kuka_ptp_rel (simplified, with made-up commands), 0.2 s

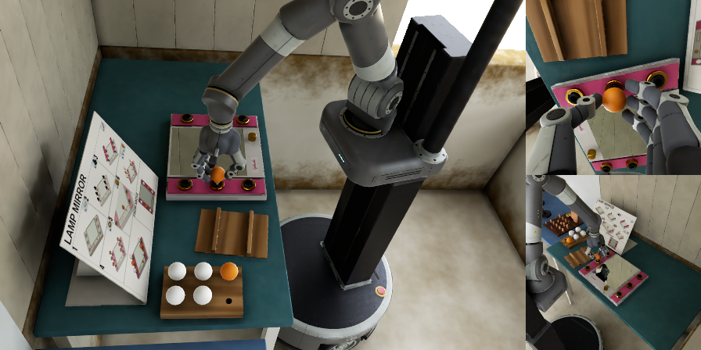R joints -25 28 -34 127 18 38 -11, 477 -37 937, 0 0 -100, 88 -48 0, 40, tips 0 -30 176, 30 28 178, 0 33 179, -30 28 177. Torso joints 813. Base. Camera 745 837 1923, -29 -62 -73, -94 31 11

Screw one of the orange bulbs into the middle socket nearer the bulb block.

PTP_REL {A1 -5.07, A2 1.94, A3 -5.95, A4 -0.09, A5 5.06, A6 2.08, A7 19.53}
GRIP(24.9)
